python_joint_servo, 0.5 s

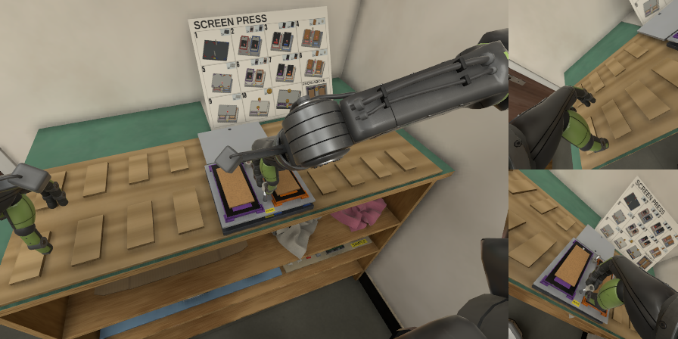R joints 122 49 -116 138 65 -73 94, 393 -152 92, -1 0 -100, 100 0 -1, 7, tips 14 34 124, 24 56 125, 6 56 125, -10 43 56, -22 42 51. L joints 103 65 -93 133 65 -79 71, 420 222 105, 0 0 -100, -100 0 0, 76, tips 15 -1 124, 24 -92 125, 7 -92 125, -10 -40 66, -22 -39 59. Torso joints 295. Base. Head -19 46. Camera 97 -26 465, 66 -23 -72, -32 -95 0
right.servo_j([2.122, 0.851, -2.020, 2.411, 1.132, -1.282, 1.639])
right.gripper.move(0.007)
right.move_thumb(0.014, 0.034, 0.124)
right.move_index(0.024, 0.056, 0.125)
right.move_middle(0.006, 0.056, 0.125)
right.move_ring(-0.010, 0.043, 0.056)
right.move_little(-0.022, 0.042, 0.051)
left.servo_j([1.799, 1.142, -1.632, 2.328, 1.133, -1.380, 1.235])
left.gripper.move(0.076)
left.move_thumb(0.015, -0.001, 0.124)
left.move_index(0.024, -0.092, 0.125)
left.move_middle(0.007, -0.092, 0.125)
left.move_ring(-0.010, -0.040, 0.066)
left.move_little(-0.022, -0.039, 0.059)
torso.move(0.295)
base.move(0.000, 0.000, 0.000)
head.move(-0.330, 0.801)

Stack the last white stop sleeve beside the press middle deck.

right.servo_j([2.107, 0.851, -2.028, 2.411, 1.110, -1.279, 1.646])
right.gripper.move(0.000)
right.move_thumb(0.015, 0.044, 0.122)
right.move_index(0.023, 0.052, 0.124)
right.move_middle(0.006, 0.050, 0.122)
right.move_ring(-0.010, 0.044, 0.056)
right.move_little(-0.021, 0.041, 0.052)
left.move_ring(-0.010, -0.040, 0.065)
left.move_little(-0.021, -0.039, 0.059)
